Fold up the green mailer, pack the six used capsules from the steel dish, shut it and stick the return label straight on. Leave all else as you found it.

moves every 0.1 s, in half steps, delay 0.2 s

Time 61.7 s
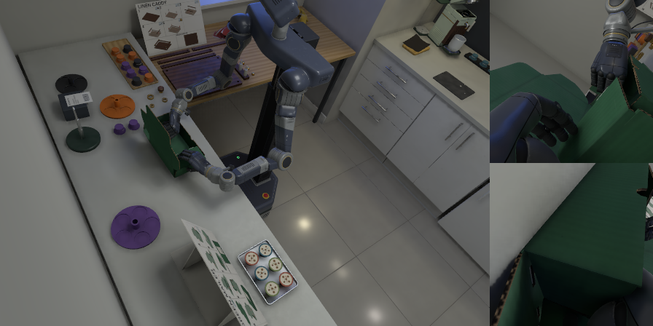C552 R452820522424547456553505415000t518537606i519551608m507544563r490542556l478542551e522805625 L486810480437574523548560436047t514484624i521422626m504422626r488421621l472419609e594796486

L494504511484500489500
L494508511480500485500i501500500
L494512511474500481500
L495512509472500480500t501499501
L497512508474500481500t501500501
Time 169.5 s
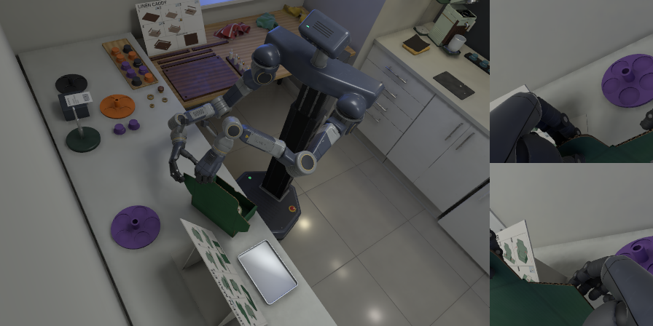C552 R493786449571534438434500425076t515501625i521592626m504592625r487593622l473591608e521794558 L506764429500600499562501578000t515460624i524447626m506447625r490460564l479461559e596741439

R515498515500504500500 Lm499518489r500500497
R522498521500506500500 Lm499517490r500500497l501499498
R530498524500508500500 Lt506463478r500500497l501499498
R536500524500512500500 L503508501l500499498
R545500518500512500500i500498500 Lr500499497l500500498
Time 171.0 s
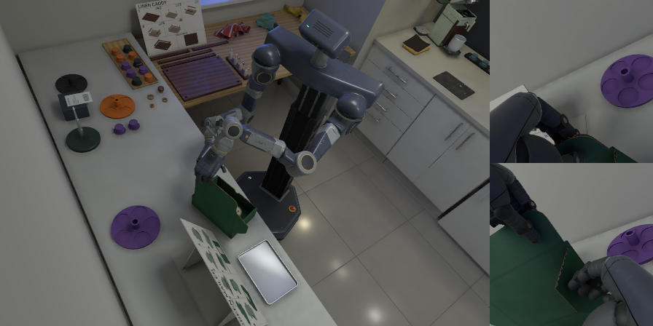C552 R519786447550534420415500447074t515501625i521589626m504592625r487593622l473592608e552806562 L506765430499600499562501578000t515459623i523448625m506447625r490458556l478459552e596741439

R507500460501510502500i500501500e470494485
R503498466500506500500i500503500
R500498474500506500500i500504500
R499498483i500504500m500501500
R502500488500502500500m501502500
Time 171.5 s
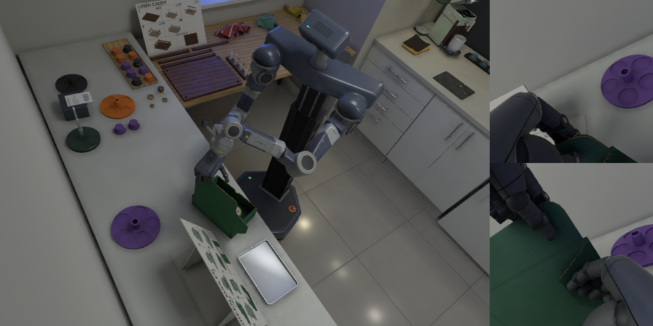C552 R520786437543534417411500454074t515501625i521590626m503590625r487593622l473592608e545805558 L506765429499600499562501578000t515459623i523448625m506447625r490458556l478459552e596741439

R502500495500502500500
R502500499i500502499m501504500
R503500512500494500500i500503499m501504500
R504500529500490500500m501504500
R500500546500488500500i500501500m501504500
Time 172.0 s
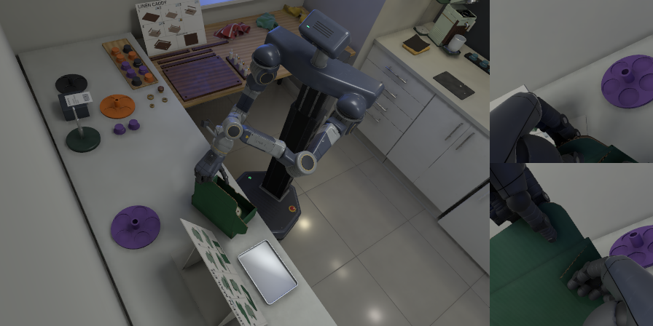C552 R520786437543534416411500454075t515501625i521591625m504591625r487593622l473592608e546805558 L506765429499600499562501578000t515459623i523448625m506447625r490458556l478459552e596741439

R493500553500486500500m500500501
R482498554500484500500m500498500
R471498549500484500500i500501500
R458500544500486500500
R447500538501486502500
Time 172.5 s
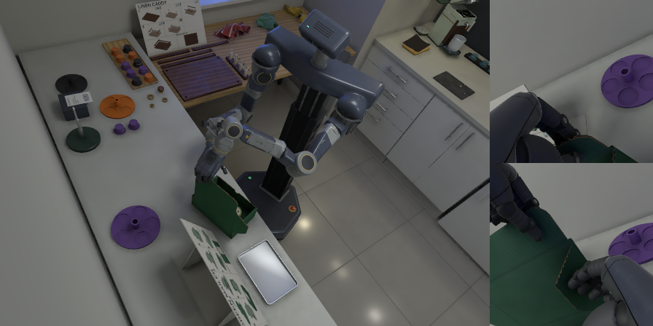C552 R517786450553534422417500444076t515501625i521592625m505592625r487593622l473592608e551806563 L506765429499600499562501578000t515459623i523448625m506447625r490458556l478459552e596741439

R437498531501488502500
R438498522500492500500e442484512
R462498512
hold
hold
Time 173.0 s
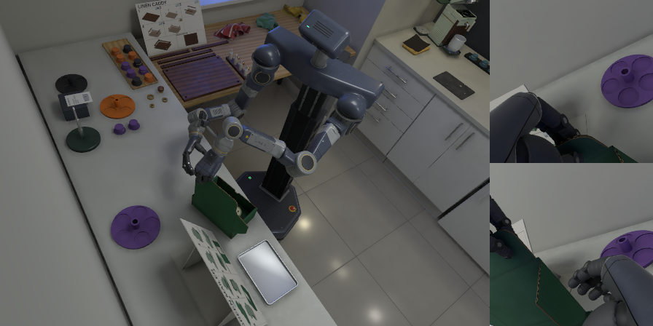C552 R502786458560534427423500437076t515501625i521592625m505592625r487593622l473592608e540803565 L506765429499600499562501578000t515459623i523448625m506447625r490458556l478459552e596741439

hold
hold
hold
R502502499
R500502500
hold
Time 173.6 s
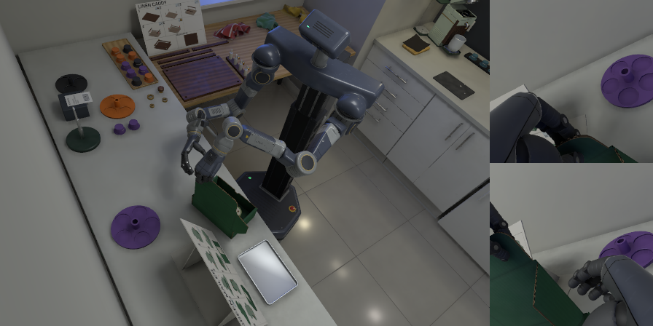C552 R502786458559534427423500437076t515501625i521592625m505592625r487593622l473592608e540803565 L506765429499600499562501578000t515459623i523448625m506447625r490458556l478459552e596741439

hold
hold
R494478516504498509500t500507500i500491500m499492500r500493500l500491501 L505504502502504499500t502480492i498510496m499510495
R487456532510496518500t500511500i500488500m499488500r500489500l500488501 L505502502502510499500t500501500i500501500m500501500
R489448529511494521500t500510500i500488500m500488500r500489500l500487500 L503500503t500501500i500499500m500499500
R496448517511494521500t500510500i500488500m500488500r500488500l500489500 L503492503t500502500i500497500m500497500
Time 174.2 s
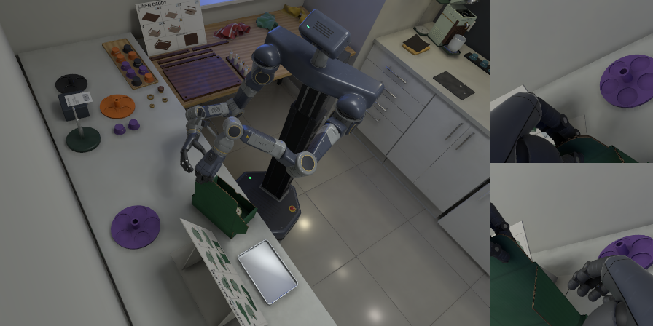C552 R500782461558541429424497436062t515507625i521584625m504585625r487586622l473584609e536802566 L506765429499600500565500576000t515460624i523447626m506447625r490458556l478459552e597742438

R502448504511494519500t500510500i500488500m500488500r500488500l500488500 L503452501t500502500i500496500m500496500
R507450495511492519500t500509500i500488500m500488500r500487500l500495500 L508414499t500507500i501490500m500492500r500501502l500501502
R510452489511492519500t500510500i500495500m500495500r500494500l500496500e432458494 L538420486501502508500t500515500i500484500m500485500l500501504
R513452484511492519500t500501500r500495500 L567448469505502517500t500522500i500478499m500478500r500501506l500501503
R518454477511494521500t501511498i500493499m500496499 L591476454510502522500t500526500i500476499m500476500r500501504l501502503e590538441
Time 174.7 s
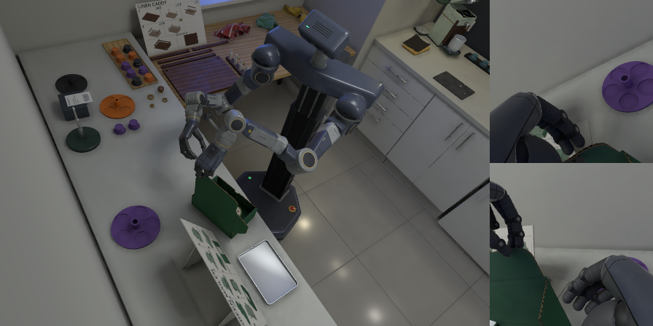C552 R500769462553558438429490430030t515522625i521567625m504567625r487568622l473570609e520793566 L509751429497600501566501575018t515469624i524436626m506437625r490459558l478460554e598736437

R522458471511496521500t500504500i500498500m500498500 L600494450510502524500t500522500i500480500m500479500l501502503e605552446
R526464469513498520500t501510498i500496499m500497499 L603502451508502525500i500488500r500500502e612568461
R528468468513498520500t502519494i499491497m500495498 L601506452510502524500r500500502l501500502e608572477
R529472466512500519500t500498500i500502500m500501500 L599508453513502525500r500500502e605574492
R530474463512502519500t499492502 L596514450516502526500r500500502e601578507
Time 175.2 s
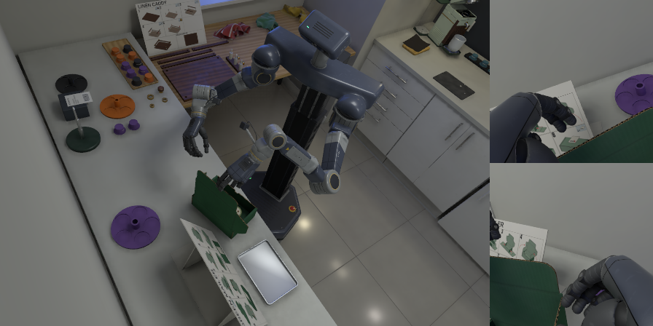C552 R505759455542575448435485426011t516536622i521561624m504563624r487566622l472568609e505779558 L534749416475596509566510574075t514498624i524409625m506408625r490460563l479462558e626751425

R533476460513504520500 L586526448520502526500r500500502l500499501e584580523
R536480456513504520500i500502501 L574536449524502526500e569578533
R536480456512504519500 L561544454526502526500e553570538
R534480457512504519500 L551546456527500523500
R534480457511504521500 L545548459527500523500
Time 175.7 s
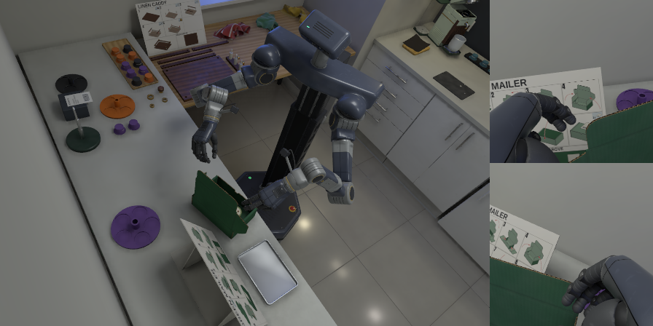C552 R513753443526587458435483426022t515528624i521566626m504566625r487566622l472568609e497764542 L555756403452583527564512576076t514499624i524408625m506408625r490460566l479461559e648772431

R535482454513502520500 L542550460527502523500
R536486452512502519500 L537554464527502523500
R534490448512500519500e517446434 L530556468527500523500
R532494447512500517500e524450435 L518560477529500522500
R530496448513498514500e528458440 L504564485529500522500
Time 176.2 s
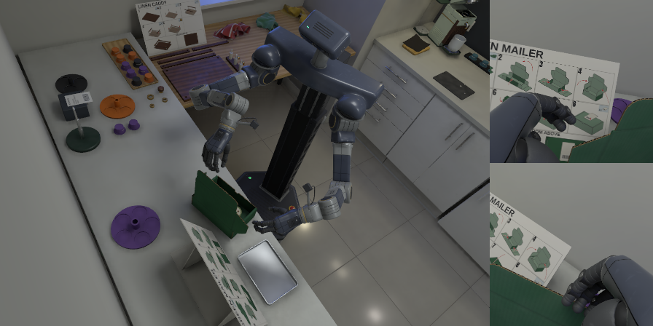C552 R522749430508595469437480425022t515528624i521566626m504566625r487566622l472568609e499749523 L565770392436560547563506578076t514499624i524408625m506408625r490460566l479461559e653785442

R527502451512496512500e531464445 L491570493527500523500
R524502450509496511500 L482568499525498522500
R524504450509496511500 L486542504514498513500
R525504452509496511500 L495512504
R525504452509496511500
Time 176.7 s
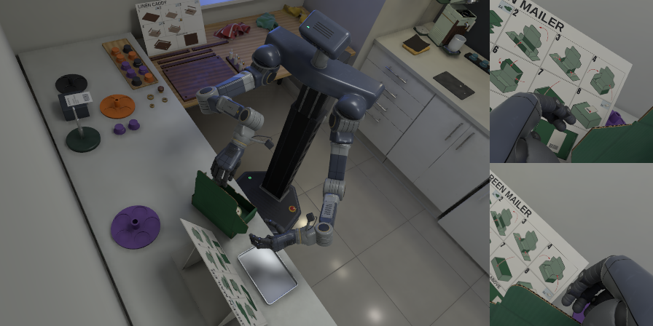C552 R529750415497598480442482421022t515528624i521566626m504566625r487566622l472568609e508739508 L563786390426534558562500579076t514499624i524408625m506408625r490460566l479461559e649791449

R522504456508496509500
R512502473505498507500
R504500494
hold
L500496504500500500500
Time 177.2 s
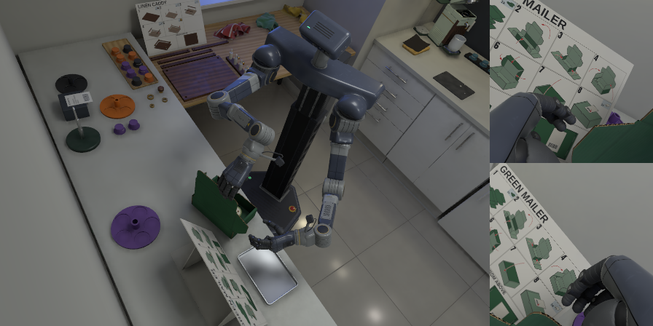C552 R533751406490599486445483418022t515528624i521566626m504566625r487566622l473568609e517734499 L563786390426534558562500579076t514499624i524408625m506408625r490460566l479461559e649791449

hold
L501498502
L499498503
R498498505 L495498504
hold
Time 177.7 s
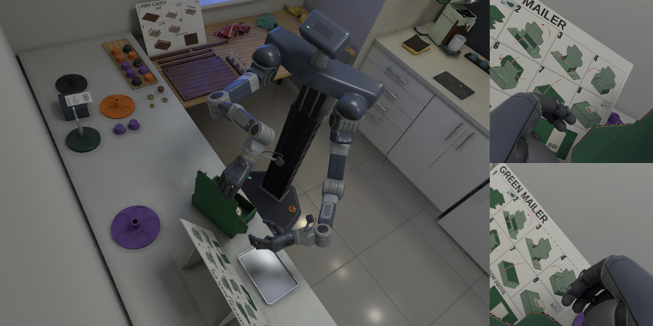C552 R533751406490599486445483418022t515528624i521566626m504566625r487566622l472568609e517735499 L563786390426534558562500579076t514499624i524408625m506408625r490460566l479461559e649791449

hold
hold
R502498504
R502512504t500505500i500494499m500496500r500494500l500495500 L496498506
R502548506i500494499e492522508 L489498516
R501572508i500495500m500496500r500494499l500495500 L484498522
